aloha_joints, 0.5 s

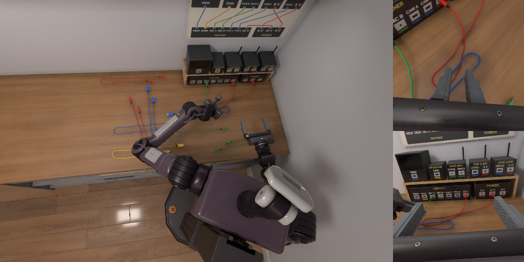R joints -12 18 -26 128 -5 -22 12, 490 1 189, 83 56 -9, 56 -83 0, 110. L joints 8 45 -13 117 -52 -42 71, 540 196 88, 67 -25 -70, -36 -93 -1, 20. Torso joints 642. Base. Camera -37 233 1149, 34 2 -94, 39 -91 12
[0.143, 0.781, -0.234, 2.045, -0.899, -0.729, 1.232, 0.18, -0.214, 0.318, -0.458, 2.230, -0.092, -0.392, 0.209, 1.00, 0.642, 0.000, 0.000, 0.000]

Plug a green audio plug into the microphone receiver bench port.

[0.114, 0.841, -0.227, 2.098, -1.018, -0.463, 1.098, 0.18, -0.214, 0.318, -0.458, 2.230, -0.092, -0.393, 0.209, 1.00, 0.642, 0.000, 0.000, 0.000]
